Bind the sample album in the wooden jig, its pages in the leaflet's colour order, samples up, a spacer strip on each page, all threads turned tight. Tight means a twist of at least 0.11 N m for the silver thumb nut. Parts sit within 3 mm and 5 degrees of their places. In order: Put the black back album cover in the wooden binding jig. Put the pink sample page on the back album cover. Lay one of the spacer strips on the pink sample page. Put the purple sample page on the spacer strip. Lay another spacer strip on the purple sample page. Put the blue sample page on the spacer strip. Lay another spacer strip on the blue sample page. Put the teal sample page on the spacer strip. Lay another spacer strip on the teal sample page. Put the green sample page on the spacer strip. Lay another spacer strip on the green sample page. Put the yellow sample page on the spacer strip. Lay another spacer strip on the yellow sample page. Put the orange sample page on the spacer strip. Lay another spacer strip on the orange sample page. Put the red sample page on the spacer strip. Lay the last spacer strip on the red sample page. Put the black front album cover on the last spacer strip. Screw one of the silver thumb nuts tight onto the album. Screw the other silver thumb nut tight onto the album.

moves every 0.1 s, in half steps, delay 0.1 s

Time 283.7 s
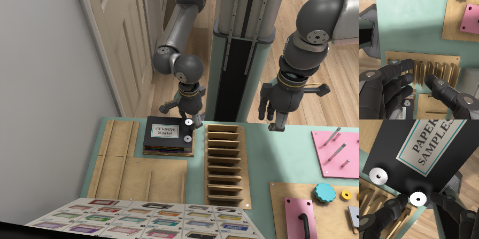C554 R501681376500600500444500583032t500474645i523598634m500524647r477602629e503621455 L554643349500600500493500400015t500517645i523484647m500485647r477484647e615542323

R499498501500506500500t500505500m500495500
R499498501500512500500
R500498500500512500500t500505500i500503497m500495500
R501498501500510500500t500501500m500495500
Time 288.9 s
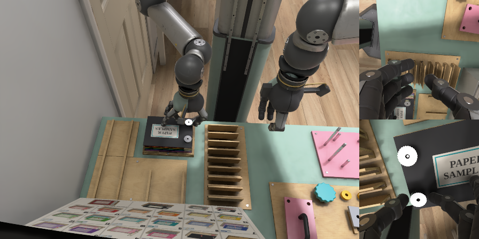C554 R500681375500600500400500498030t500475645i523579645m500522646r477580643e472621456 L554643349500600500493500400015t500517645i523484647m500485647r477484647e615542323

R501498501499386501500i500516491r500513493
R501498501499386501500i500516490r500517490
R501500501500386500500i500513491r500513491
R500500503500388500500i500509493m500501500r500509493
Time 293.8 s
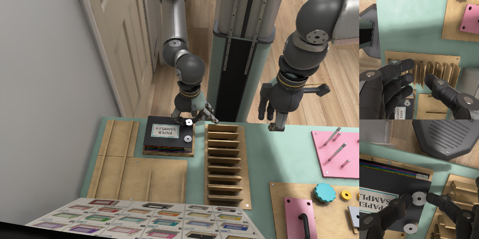C554 R501681376500600500600500502018t500482644i523583643m500517646r477587641e487620464 L554643349500600500493500400015t500517645i523484647m500485647r477484647e615542323

R501498499499614499500i500497501
R501498499499614499500
R501498499499614499500
R500498497499612499500i500498501
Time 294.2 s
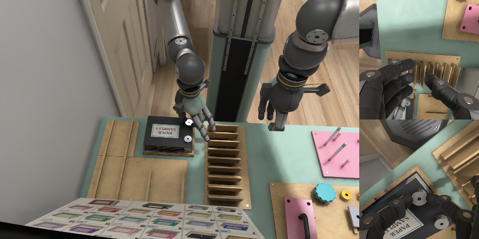C554 R501681376500600500566500425018t500481644i523580644m500517646r477587641e482620464 L554643349500600500493500400015t500517645i523484647m500485647r477484647e615542323

R500498497500614500500
R500498497500614500500
R500498497499614499500
R497498497499614499500e480504481
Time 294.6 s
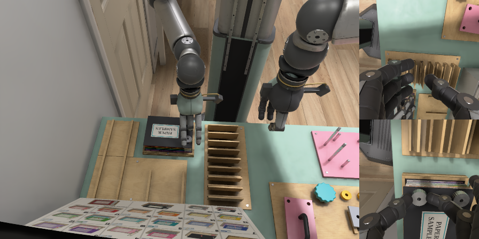C554 R501681376500600500484500401018t500481644i523578645m500517646r477587641e477620462 L554643349500600500493500400015t500517645i523484647m500485647r477484647e615542323

R497498497499612499500
R499498499500614500500
R499498499500616500500
R497498500500612500500
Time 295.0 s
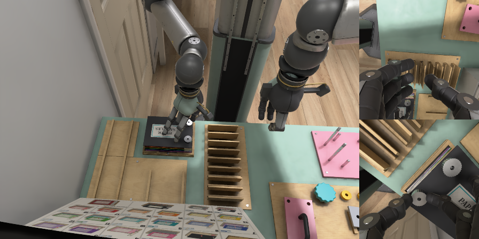C554 R501681375500600500414500449018t500481644i523578645m500517646r477587641e473621457 L554643349500600500493500400015t500517645i523484647m500485647r477484647e615542323

R497498500500612500500
R499498501500608500500
R499498501500598500500
R499498501500586500500
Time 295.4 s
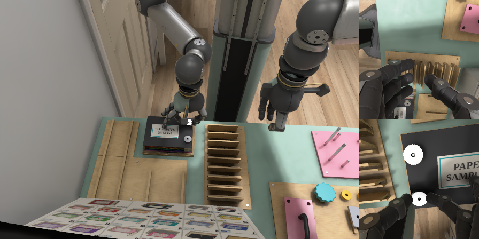C554 R501681375500600500404500530018t500482644i523578645m500517646r477587641e469621452 L554643349500600500493500400015t500517645i523484647m500485647r477484647e615542323

R499498501500572500500
R499498501500568500500
R500498503500566500500e495500487
R500500503500566500500e503500497
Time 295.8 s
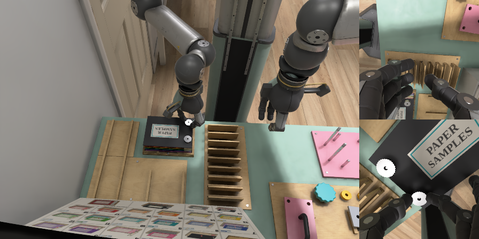C554 R501681375500600500436500576018t500482644i523578645m500517646r477587641e467621449 L554643349500600500493500400015t500517645i523484647m500485647r477484647e615542323

R500500503500566500500
R500498503500566500500e500500497
R500498503501566499500
R500498503501568499500
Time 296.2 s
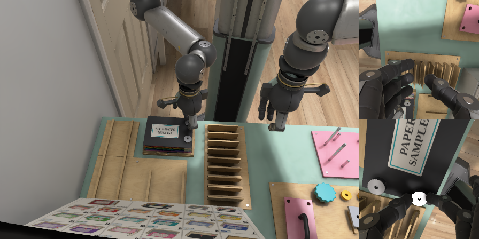C554 R501681376500600500481500598018t500482644i523578645m500517646r477587641e467621448 L554643349500600500493500400015t500517645i523484647m500485647r477484647e615542323

R501498501500566500500e494500492
R501498501500554500500
R500498503500498500500
hold
